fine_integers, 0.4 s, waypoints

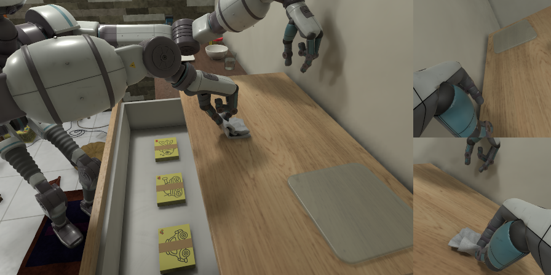R 845 192 994, 11 18 -98, 69 70 20, 0, tips 22 49 152, 25 68 154, 9 56 79. L 938 480 1080, 1 0 -100, -93 35 0, 22, tips 21 -28 153, 22 -88 155, 9 -54 93. Camera 1126 -307 1377, -44 65 -62, 83 56 1
84453,19187,99406,11637,28665,3231,0,2219,4899,15188,2532,6816,15409,878,5563,7870,93815,48006,107956,-17810,25810,-13,2226,2112,-2832,15319,2210,-8800,15501,896,-5395,9317

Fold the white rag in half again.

87435,22398,103291,11955,29345,1008,0,2604,8091,13674,3096,3534,13708,876,5564,7859,93791,48070,107953,-17809,25818,-23,2221,2127,-2834,15322,2191,-8814,15497,893,-5394,9324
